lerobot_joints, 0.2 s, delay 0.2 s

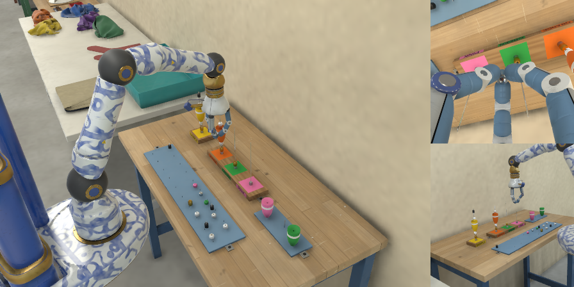R joints 11 20 6 92 -2 68 -29, 520 -54 214, 0 0 -100, 92 40 0, 7, tips 0 -11 146, 10 6 146, -11 7 146. Torso joints 513. Base. Camera -287 -910 979, 56 60 -57, 71 -71 -5
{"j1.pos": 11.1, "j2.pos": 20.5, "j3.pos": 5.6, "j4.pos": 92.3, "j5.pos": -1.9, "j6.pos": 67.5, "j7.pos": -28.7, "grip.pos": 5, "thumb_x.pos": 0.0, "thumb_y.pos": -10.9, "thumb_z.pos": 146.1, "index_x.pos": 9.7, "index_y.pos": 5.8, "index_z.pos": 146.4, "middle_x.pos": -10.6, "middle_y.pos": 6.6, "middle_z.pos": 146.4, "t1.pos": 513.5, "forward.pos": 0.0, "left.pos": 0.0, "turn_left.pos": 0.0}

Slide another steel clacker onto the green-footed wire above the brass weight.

{"j1.pos": 10.2, "j2.pos": 31.7, "j3.pos": 5.5, "j4.pos": 70.1, "j5.pos": -2.9, "j6.pos": 78.2, "j7.pos": -29.8, "grip.pos": 0, "thumb_x.pos": 0.0, "thumb_y.pos": -0.6, "thumb_z.pos": 141.0, "index_x.pos": -3.3, "index_y.pos": -2.0, "index_z.pos": 138.5, "middle_x.pos": 3.3, "middle_y.pos": -1.5, "middle_z.pos": 138.3, "t1.pos": 513.5, "forward.pos": -0.2, "left.pos": -0.2, "turn_left.pos": 0.0}
